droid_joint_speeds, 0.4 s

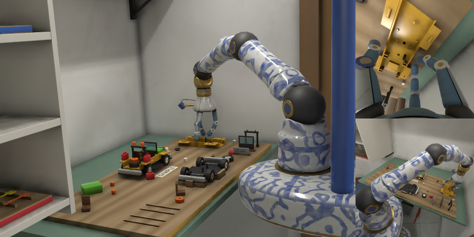R joints 40 57 1 57 0 67 52, 534 -389 56, 1 1 -100, -2 -100 -1, 58, tips 0 -84 146, 12 7 147, -12 7 147. Torso joints 486. Base. Camera -203 1212 471, 46 -86 -20, -89 -46 -6

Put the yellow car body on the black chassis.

[-0.01, 0.06, -0.01, 0.04, 0.00, -0.10, 0.00, 0.59, 0.000, 0.000, 0.000, 0.000, 0.000, 0.000, 0.000, 0.000, 0.000, 0.000, 0.000, 0.000, 0.000]
